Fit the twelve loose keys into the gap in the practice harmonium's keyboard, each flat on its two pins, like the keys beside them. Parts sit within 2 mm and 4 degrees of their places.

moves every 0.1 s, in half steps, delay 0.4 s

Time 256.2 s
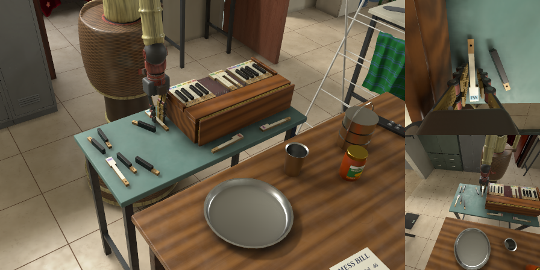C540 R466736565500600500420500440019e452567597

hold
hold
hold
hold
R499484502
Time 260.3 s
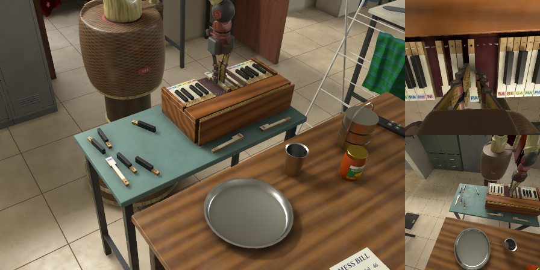C540 R525709595500600500418500443011e476552629

R497506501
R497496501
hold
hold
hold
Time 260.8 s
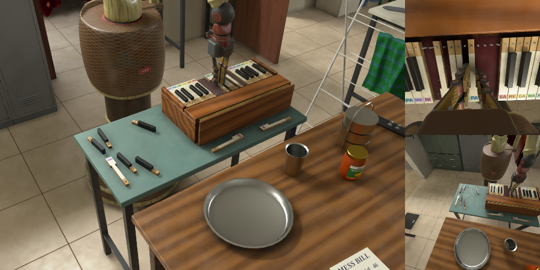C540 R525711595500600500418500443011e477554628

hold
hold
R497496501500500500510
R497496501500500500504
hold
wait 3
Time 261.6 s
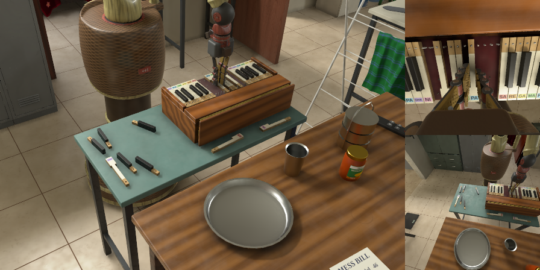C540 R525711595500600500418500443011e477554628

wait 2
R497482501
R496466500500500500504
R495454497
R488456489
R468472463
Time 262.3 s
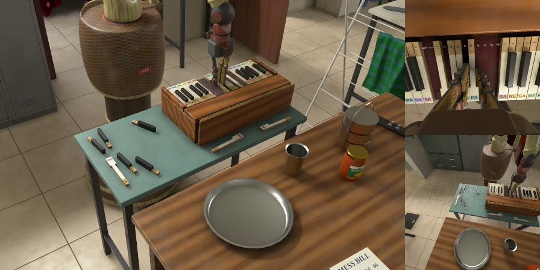C540 R525711595500600500418500443016e477554628

R443490436
R427498416
R420498408
R418496407
R418496407
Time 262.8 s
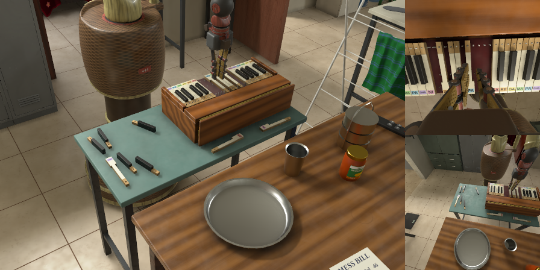C540 R522702592500600500418500443017e471548630

R417496404
R417498404
R417498404
R417496404
R417496404
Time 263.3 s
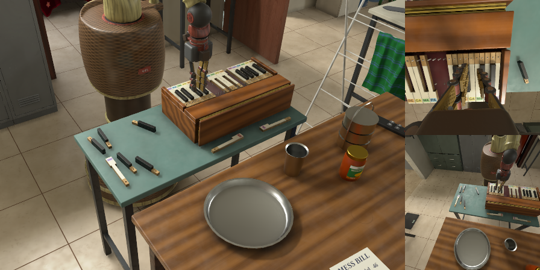C540 R502702568500600501418501443020e461549617

R417496404
R417498404
R417498404
R419504405
R419514405
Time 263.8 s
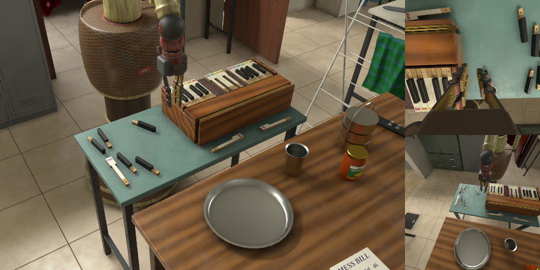C540 R480702542501600501418501443020e450553604

R418548407
R421580406
R423600410
R429598415
R448574441
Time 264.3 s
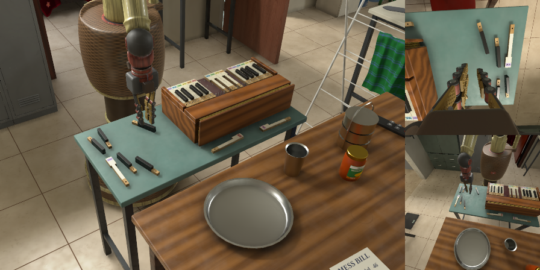C540 R458704516501600501418501443020e440561590

R469544468
R489514487
hold
hold
R502498501
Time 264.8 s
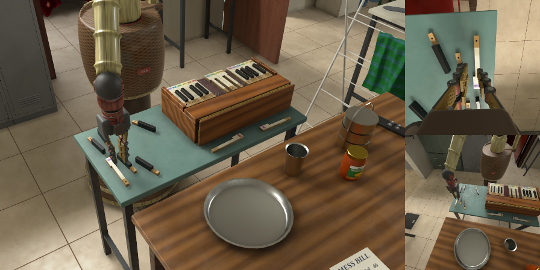C540 R439728494501600502418502443020e430586571

hold
hold
R503496504
R504494505
hold
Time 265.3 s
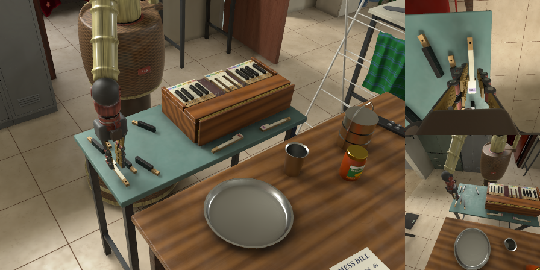C540 R438730492500600501418500443020e430589569

R501496503
hold
hold
R502508501
R504520500
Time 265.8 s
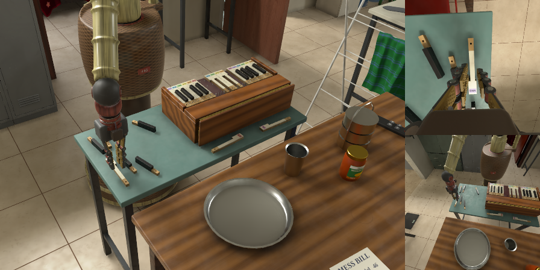C540 R438730492500600500418500443020e430589570

R504528500
R502524501
R500512504
R500500504
hold
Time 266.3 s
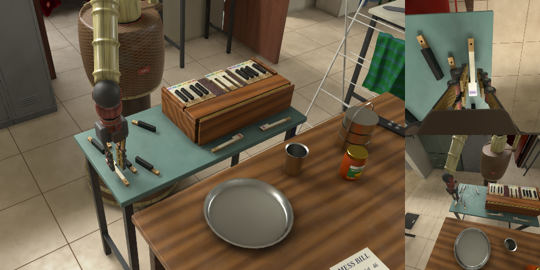C540 R438733492500600500418500443020e430591569

R501496503500498500480
hold
hold
hold
hold
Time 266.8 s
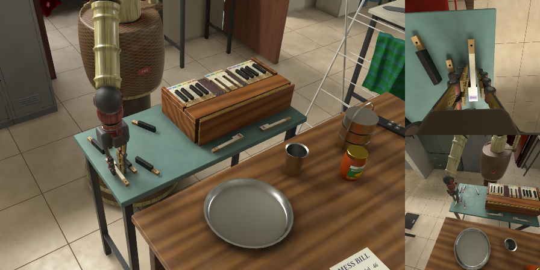C540 R439736491500600500418500443020e431594568

hold
hold
hold
hold
hold
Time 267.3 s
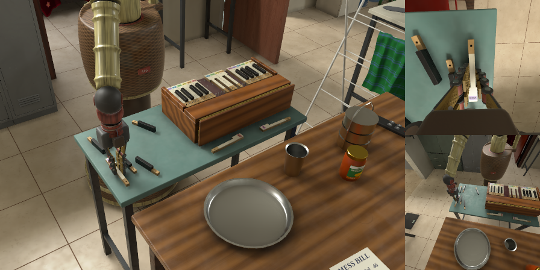C540 R439736491500600501418501442012e431594568

hold
hold
R498494504
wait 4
R501482503
R503462504
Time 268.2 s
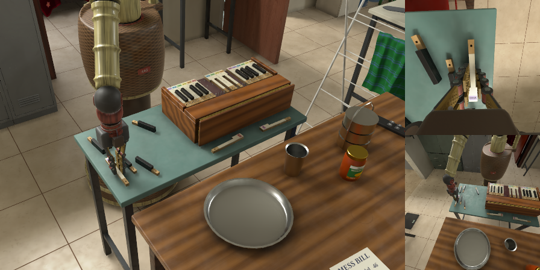C540 R438736491500600500418500442011e430594568

R503428506
R510402516
R531386539
R553386566
R569400588
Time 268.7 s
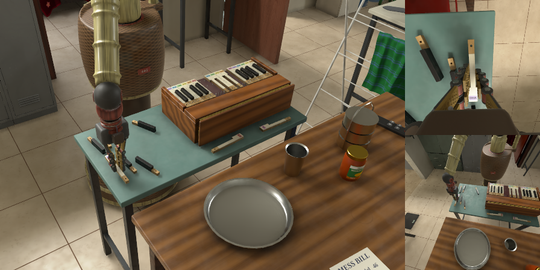C540 R439731492500600500418500442011e431591569

R578422597
R580456601
R581482599
R580498601
R579498598501502498500
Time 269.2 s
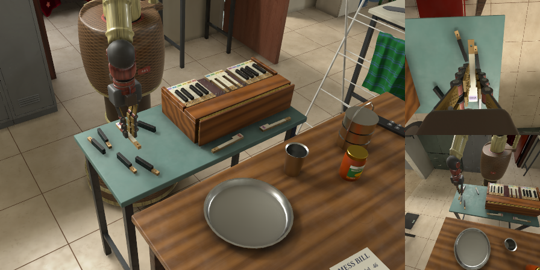C540 R451704507500600499418499442011e435567584

R578498600
R579498603
R580498601
R579498598
R578498600
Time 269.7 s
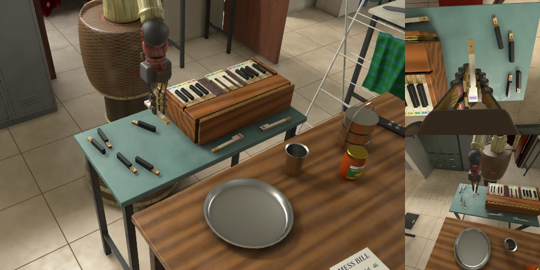C540 R474701535500600499418499443011e447553602

R578498600
R579498598
R577498599
R577500599
R577500595
